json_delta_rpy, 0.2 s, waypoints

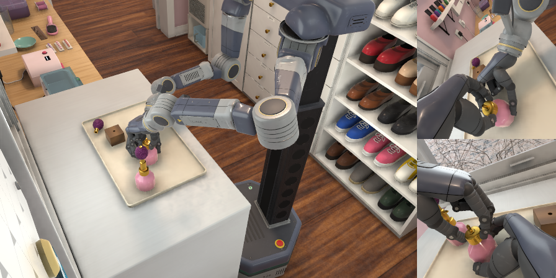R 509 127 35, -4 83 -55, 100 5 1, 51, tips 16 13 124, 24 79 126, 6 79 125, -10 44 56, -22 42 51. L 508 134 83, 0 0 -100, -50 86 0, 21, tips 16 -29 124, 24 -65 125, 6 -65 125, -10 -41 56, -22 -42 51. Base. Camera 623 983 936, -25 -67 -70, -95 32 3

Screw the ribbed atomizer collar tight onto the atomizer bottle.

{"right": {"position": {"x": 0.2, "y": 0.2, "z": -3.6}, "rotation": {"roll": -0.6, "pitch": 0.1, "yaw": -0.4}, "grip": 0.38, "thumb": {"thumb_x": 0.1, "thumb_y": 37.9, "thumb_z": -10.1}, "index": {"index_x": -2.1, "index_y": -18.7, "index_z": -3.3}, "middle": {"middle_x": -1.3, "middle_y": -19.8, "middle_z": -6.1}, "ring": {"ring_x": -0.3, "ring_y": -0.7, "ring_z": 0.0}, "little": {"little_x": 0.0, "little_y": -0.4, "little_z": -0.4}}, "left": {"position": {"x": 0.6, "y": -0.6, "z": 0.2}, "rotation": {"roll": -0.1, "pitch": 0.1, "yaw": -18.7}, "grip": 0.07, "thumb": {"thumb_x": -0.2, "thumb_y": -10.4, "thumb_z": -3.0}, "index": {"index_x": -0.9, "index_y": 9.0, "index_z": -2.6}, "middle": {"middle_x": 0.0, "middle_y": 6.0, "middle_z": -2.1}, "ring": {"ring_x": -0.5, "ring_y": -1.2, "ring_z": -0.7}, "little": {"little_x": 0.3, "little_y": -0.1, "little_z": -0.2}}}
